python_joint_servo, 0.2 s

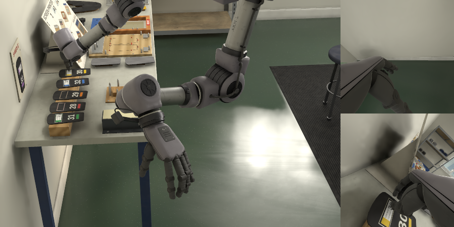R joints 1 34 43 -8 -63 112, 218 -725 62, -10 -10 -99, -42 -90 14, 11, tips 15 34 123, 22 60 125, 5 60 124, -11 40 64, -27 38 58. L joints 11 -2 94 -43 -98 96, 463 378 258, 19 7 -98, 18 -98 -4, 96, tips 15 12 123, 26 -105 124, 5 -106 125, -16 -106 122, -40 -102 103. Torso joints 666. Base. Camera 980 1209 1040, -47 -71 -52, -83 56 -1
right.servo_j([0.012, 0.600, 0.743, -0.133, -1.102, 1.961])
right.gripper.move(0.011)
right.move_thumb(0.015, 0.034, 0.123)
right.move_index(0.022, 0.060, 0.125)
right.move_middle(0.005, 0.060, 0.124)
right.move_ring(-0.011, 0.040, 0.064)
right.move_little(-0.027, 0.038, 0.058)
left.servo_j([0.184, -0.033, 1.636, -0.747, -1.710, 1.668])
left.gripper.move(0.096)
left.move_thumb(0.015, 0.012, 0.123)
left.move_index(0.026, -0.105, 0.124)
left.move_middle(0.005, -0.106, 0.125)
left.move_ring(-0.016, -0.106, 0.122)
left.move_little(-0.040, -0.102, 0.103)
torso.move(0.666)
base.move(0.000, 0.000, 0.000)

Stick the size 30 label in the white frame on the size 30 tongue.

right.servo_j([0.026, 0.589, 0.712, -0.149, -1.083, 1.967])
right.gripper.move(0.015)
right.move_thumb(0.015, 0.032, 0.124)
right.move_index(0.022, 0.062, 0.125)
right.move_middle(0.005, 0.062, 0.125)
right.move_ring(-0.011, 0.041, 0.066)
right.move_little(-0.027, 0.038, 0.060)
